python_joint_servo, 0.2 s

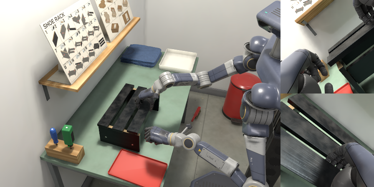R joints 0 52 -49 73 12 -85 48, 591 12 167, -3 1 -100, 100 -3 -3, 53, tips 15 14 124, 20 81 125, 4 82 125, -12 82 121, -28 77 109. L joints 101 37 -115 114 5 -28 29, 502 219 159, 54 -9 -83, -82 14 -55, 7, tips 18 -31 106, 18 -63 108, 6 -44 74, -10 -40 66, -21 -39 60. Torso joints 641. Base. Camera 289 1013 1093, 25 -75 -62, -95 -32 0
right.servo_j([-0.004, 0.912, -0.855, 1.279, 0.210, -1.482, 0.843])
right.gripper.move(0.053)
right.move_thumb(0.015, 0.014, 0.124)
right.move_index(0.020, 0.081, 0.125)
right.move_middle(0.004, 0.082, 0.125)
right.move_ring(-0.012, 0.082, 0.121)
right.move_little(-0.028, 0.077, 0.109)
left.servo_j([1.763, 0.653, -2.009, 1.986, 0.095, -0.481, 0.514])
left.gripper.move(0.007)
left.move_thumb(0.018, -0.031, 0.106)
left.move_index(0.018, -0.063, 0.108)
left.move_middle(0.006, -0.044, 0.074)
left.move_ring(-0.010, -0.040, 0.066)
left.move_little(-0.021, -0.039, 0.060)
torso.move(0.641)
base.move(0.000, 0.000, 0.000)

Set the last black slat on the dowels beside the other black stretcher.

right.servo_j([-0.004, 0.905, -0.857, 1.277, 0.206, -1.475, 0.844])
right.gripper.move(0.038)
right.move_thumb(0.020, 0.066, 0.102)
right.move_index(0.020, 0.049, 0.117)
right.move_middle(0.005, 0.062, 0.120)
right.move_ring(-0.012, 0.074, 0.120)
right.move_little(-0.028, 0.076, 0.109)
left.move_middle(0.007, -0.043, 0.074)
